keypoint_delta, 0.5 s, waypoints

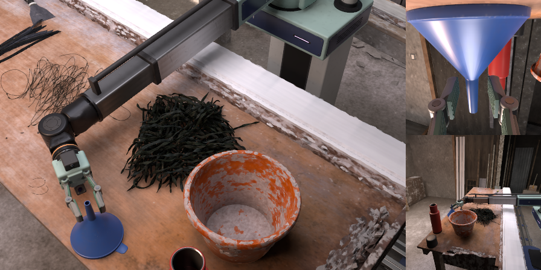R -236 822 550, 46 7 -88, 89 1 46, 36. Camera 906, 0 73 68, 100 0 0

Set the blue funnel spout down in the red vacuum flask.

R509500483
